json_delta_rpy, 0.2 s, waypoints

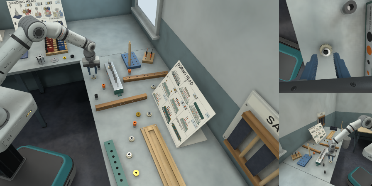R 334 583 57, 0 0 -100, 87 50 0, 32. Base. Camera 873 -392 1019, -13 67 -73, 97 24 4

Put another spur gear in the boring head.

{"arm": {"position": {"x": -0.7, "y": -0.4, "z": -0.8}, "rotation": {"roll": -0.1, "pitch": -0.2, "yaw": 0.1}}}
